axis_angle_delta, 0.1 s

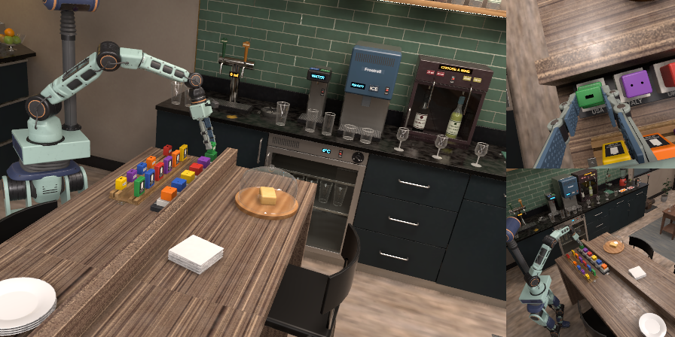R 370 602 121, 27 23 -93, 63 -78 -1, 39. Base. Camera 2030 -442 842, -73 57 -39, 57 81 12

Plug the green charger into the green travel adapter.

position: 0.1 0.1 -1.8; rotation: -0.62 0.56 -0.54 0.9; gripper: 3.0
base: 0.0 0.0 0.0
